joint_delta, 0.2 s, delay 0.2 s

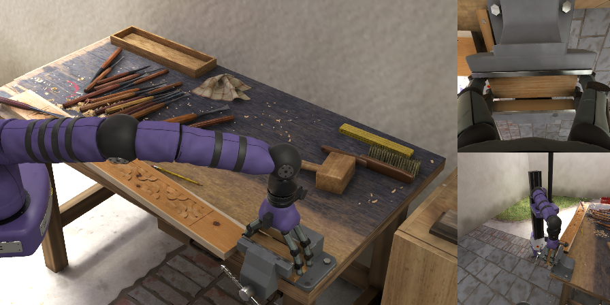R joints 29 70 41 45 140 -75 -135, 709 -176 97, 0 0 -100, 70 -71 0, 126, tips 18 -79 143, 18 75 145, -18 75 145, -18 -78 144. Torso joints 513. Camera 483 -1341 1204, 8 81 -58, 100 -9 1

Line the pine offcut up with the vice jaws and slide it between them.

R499500500503499502502498t501500500i500500501m500500501r500500501
